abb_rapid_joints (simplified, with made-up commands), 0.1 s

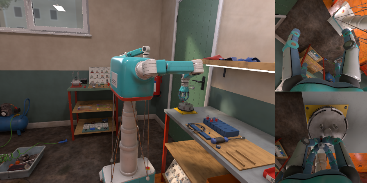R joints 90 30 -93 82 -84 70 32, 484 -76 102, 0 0 -100, -81 -59 0, 12, tips 0 -12 122, 13 0 122, 0 13 122, -12 0 122. L joints 53 93 -20 129 -64 106 -34, 299 363 330, 0 0 -100, 0 -100 0, 126, tips 0 73 123, 73 0 123, 0 -73 123, -73 0 123. Torso joints 467. Base. Camera -366 -1096 482, 36 90 -24, 93 -36 3
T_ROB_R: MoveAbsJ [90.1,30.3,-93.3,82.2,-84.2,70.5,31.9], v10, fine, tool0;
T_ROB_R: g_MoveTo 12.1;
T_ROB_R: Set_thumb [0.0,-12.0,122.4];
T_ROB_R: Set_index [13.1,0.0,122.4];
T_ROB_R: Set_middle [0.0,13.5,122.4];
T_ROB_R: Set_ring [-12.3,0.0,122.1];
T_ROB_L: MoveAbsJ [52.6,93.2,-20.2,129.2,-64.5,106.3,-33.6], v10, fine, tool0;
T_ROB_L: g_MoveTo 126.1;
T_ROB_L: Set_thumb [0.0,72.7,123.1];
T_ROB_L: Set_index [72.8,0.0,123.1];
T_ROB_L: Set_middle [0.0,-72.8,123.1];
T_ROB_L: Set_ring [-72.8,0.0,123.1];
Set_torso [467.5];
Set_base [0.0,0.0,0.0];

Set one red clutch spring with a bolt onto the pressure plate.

T_ROB_R: MoveAbsJ [89.9,30.2,-93.4,82.1,-84.3,70.3,31.9], v30, fine, tool0;
T_ROB_R: g_MoveTo 0.0;
T_ROB_R: Set_thumb [0.0,-7.7,120.4];
T_ROB_R: Set_index [6.1,0.0,119.1];
T_ROB_R: Set_middle [0.0,6.2,119.0];
T_ROB_R: Set_ring [-5.9,0.0,119.1];
